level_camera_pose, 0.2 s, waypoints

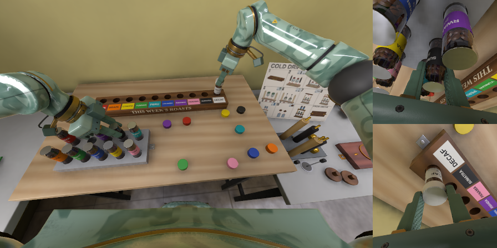R 146 334 454, -18 98 9, -41 0 -91, 36. L -237 364 221, 41 90 12, -27 0 96, 29. Base. Head 0 56. Camera 452, 0 83 56, 100 0 0
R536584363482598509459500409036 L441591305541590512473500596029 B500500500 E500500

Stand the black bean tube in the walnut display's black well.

R537586363483598508459500409027 L441591305541590512472500596021 E495499
